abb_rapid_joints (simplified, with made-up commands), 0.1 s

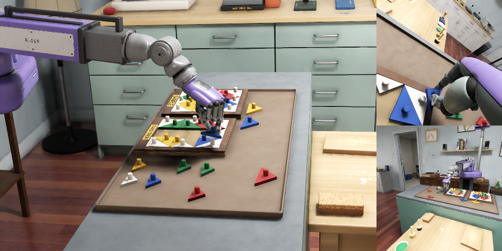R joints 23 86 91 -3 -49 4, 683 -256 80, 0 -1 -100, 90 -43 0, 0, tips 15 39 122, 16 62 122, 7 33 73, -8 28 67, -17 31 59. Torso joints 701. Base. Camera 631 -1771 688, -1 93 -37, 100 -2 -6
MoveAbsJ [22.7,85.9,90.9,-2.8,-48.8,4.0], v10, fine, tool0;
g_MoveTo 0.0;
Set_thumb [15.3,39.2,121.7];
Set_index [16.0,61.7,122.2];
Set_middle [7.1,32.6,73.3];
Set_ring [-7.8,28.5,66.9];
Set_little [-16.8,30.6,58.7];
Set_torso [701.4];
Set_base [0.0,0.0,0.0];

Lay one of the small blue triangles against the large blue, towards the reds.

MoveAbsJ [21.6,85.8,73.6,10.6,-50.1,-17.6], v800, fine, tool0;
g_MoveTo 0.4;
Set_thumb [16.3,47.0,118.7];
Set_index [16.8,55.9,121.2];
Set_middle [7.4,32.7,72.7];
Set_ring [-8.1,28.1,66.5];
Set_little [-16.3,30.6,59.2];
Set_base [0.1,0.1,0.0];
